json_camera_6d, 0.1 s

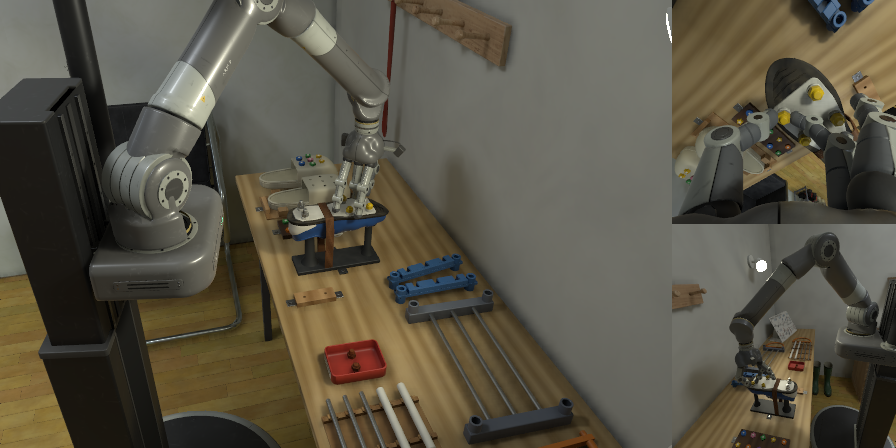R 71 -84 1512, -2 84 54, -46 47 -75, 13, tips 0 -19 176, 30 95 176, 0 17 178, -30 96 176. Base. Camera 937, 2 -84 -54
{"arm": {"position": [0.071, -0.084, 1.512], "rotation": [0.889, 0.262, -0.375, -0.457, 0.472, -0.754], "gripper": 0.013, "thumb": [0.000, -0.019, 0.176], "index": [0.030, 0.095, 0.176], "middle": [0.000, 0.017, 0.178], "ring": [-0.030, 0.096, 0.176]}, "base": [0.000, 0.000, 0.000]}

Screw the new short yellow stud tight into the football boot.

{"arm": {"position": [0.070, -0.085, 1.512], "rotation": [0.932, 0.211, -0.294, -0.361, 0.497, -0.789], "gripper": 0.018, "thumb": [0.000, -0.022, 0.175], "index": [0.030, 0.094, 0.176], "middle": [0.000, 0.020, 0.177], "ring": [-0.030, 0.096, 0.176]}, "base": [0.000, 0.000, 0.001]}
